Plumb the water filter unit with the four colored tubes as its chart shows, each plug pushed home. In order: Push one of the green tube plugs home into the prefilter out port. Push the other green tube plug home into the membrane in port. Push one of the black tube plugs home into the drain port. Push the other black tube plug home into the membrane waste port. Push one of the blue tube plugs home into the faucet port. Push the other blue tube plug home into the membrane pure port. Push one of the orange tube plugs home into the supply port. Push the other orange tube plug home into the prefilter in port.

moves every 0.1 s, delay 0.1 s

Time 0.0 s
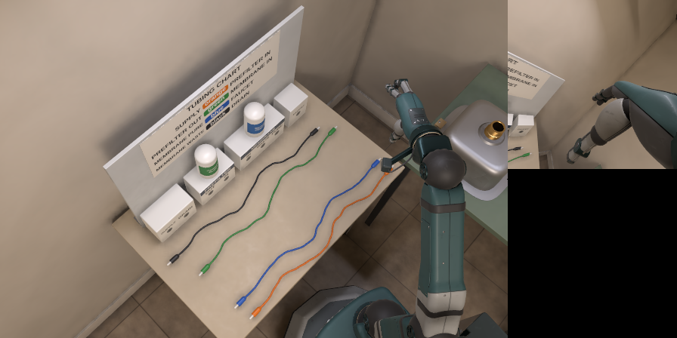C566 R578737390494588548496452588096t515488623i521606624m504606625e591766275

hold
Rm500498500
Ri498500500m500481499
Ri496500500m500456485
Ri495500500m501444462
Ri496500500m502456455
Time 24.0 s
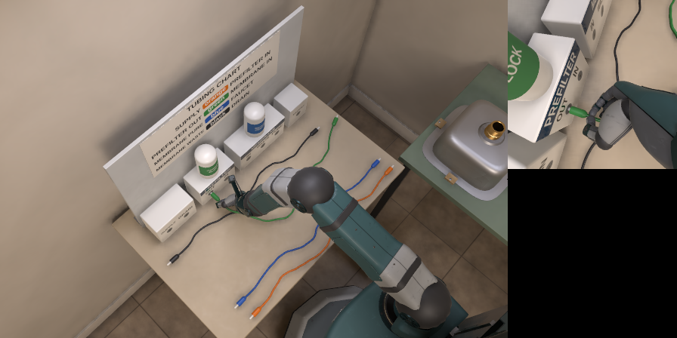C566 R473868386418558500550571550000t517538607i519553608m507544569e530738344

R494500506m500500497
R491499508m500500497
R489497510
R487497512m500501498
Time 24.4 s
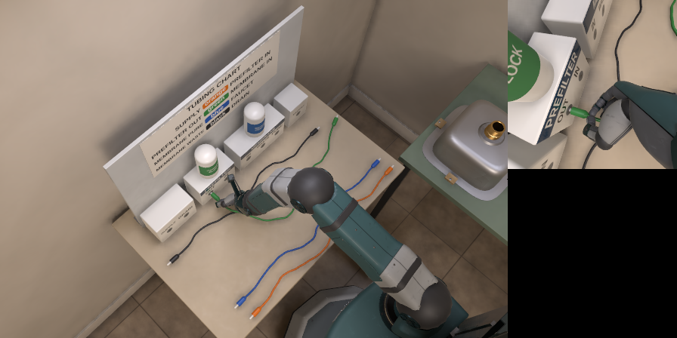C566 R473869386419558500550570550000t517538607i519553608m507544565e530739345

R487497511
R489499508m500501499
hold
hold
R494499504500500500500t504526480i506476479
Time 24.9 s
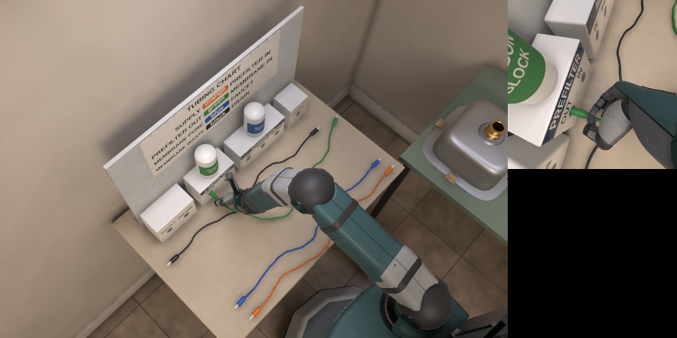C566 R472868387419558500551570550000t517538606i519553608m507545563e530740345

R498499501t502512491i502490491m500499505
R499500499t500493498i499510498m500499509
R500500499t500485501i498517499m499500508
R501499500t499483502i496519500m499500506
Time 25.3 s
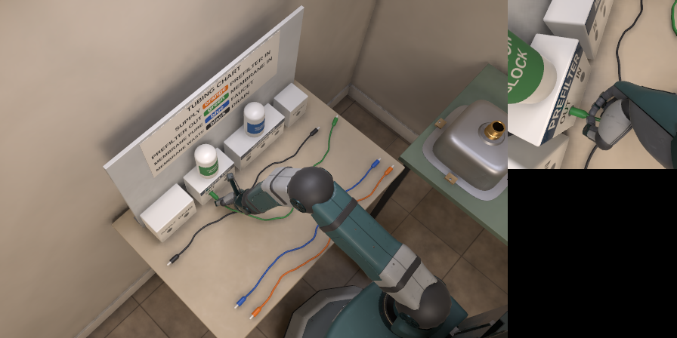C566 R473868387419558500550571550000t518538606i520554607m507544567e530739345

R504497499i497512501m500500504
R511491499500501500500t499496500i499504501
R519484498501501500500t500501499i500499500
R524473493504496500500
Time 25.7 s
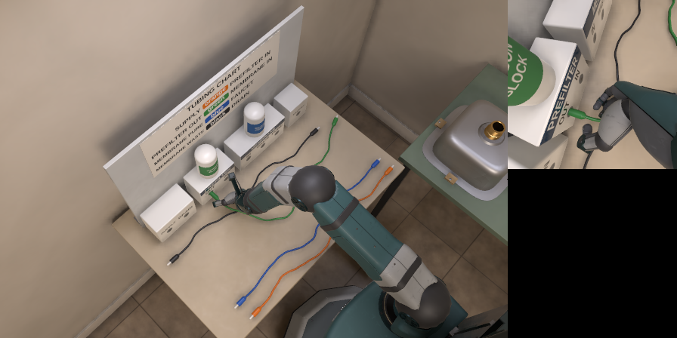C566 R475866387419558501551570550021t517522607i517572607m506544574e531737345

R525466489508491499500i500499500
R525472495511489499500
R523483505513488499500
R521492514515488498500
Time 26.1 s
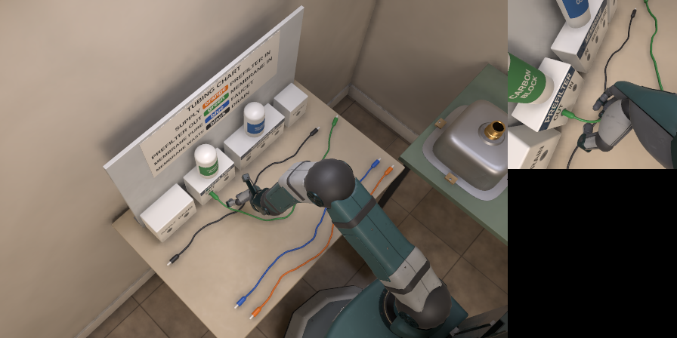C566 R486854384419559499546564562019t517523606i517570608m507544574e538724343

R522497519515489497500
R522498520515490496500
R521499520516490496500
R521499520516491495500
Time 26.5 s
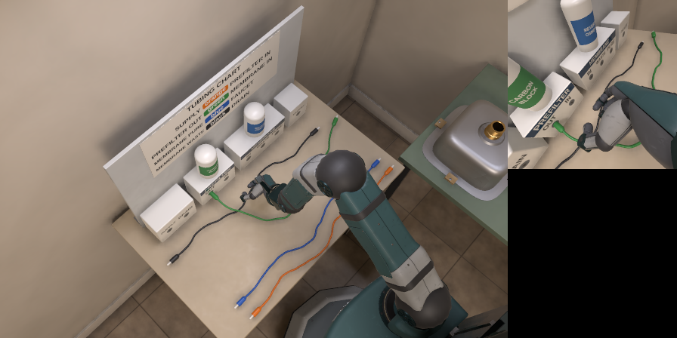C566 R495852391422563499536546581019t517524606i517570608m507544574e543723347

R521499519516492494500
R521498519516492494500
R521498519516492493500
R520499518516493492500
